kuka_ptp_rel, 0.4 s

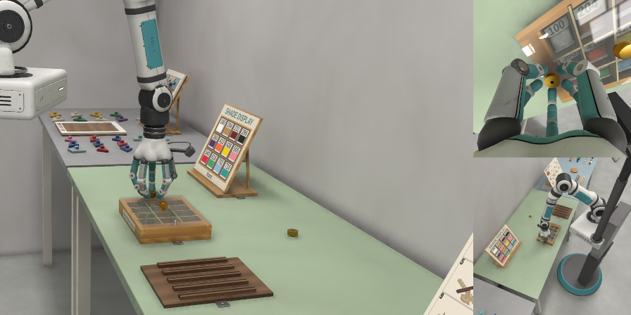R joints -40 48 119 0 13 -166, 379 274 918, 0 0 -100, -90 -44 0, 36, tips 0 -26 146, 25 -8 146, 15 21 147, -15 21 146, -25 -8 147. Torso joints 878. Base. Camera 515 -1425 1394, 5 98 -21, 100 -4 6

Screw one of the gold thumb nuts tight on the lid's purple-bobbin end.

PTP_REL {A1 -0.09, A2 0.04, A3 -0.14, A4 -0.09, A5 0.19, A6 1.10}
GRIP(31.2)
SET_thumb({thumb_x 0.0, thumb_y 3.2, thumb_z 0.3})
SET_index({index_x -4.0, index_y 1.2, index_z 0.6})
SET_middle({middle_x -3.6, middle_y -3.3, middle_z 0.1})
SET_ring({ring_x 1.9, ring_y -2.9, ring_z 0.0})
SET_little({little_x 3.8, little_y 2.0, little_z 0.0})
